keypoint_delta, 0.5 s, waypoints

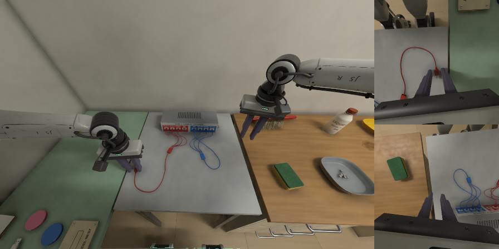R 242 388 319, 0 100 0, -96 0 27, 25. L -219 502 232, 0 100 0, -100 0 -7, 30. Base. Head 1 46. Camera 527, 0 72 70, 100 0 0

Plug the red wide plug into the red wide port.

R500500500 L500514499530499503471499499 B500500500
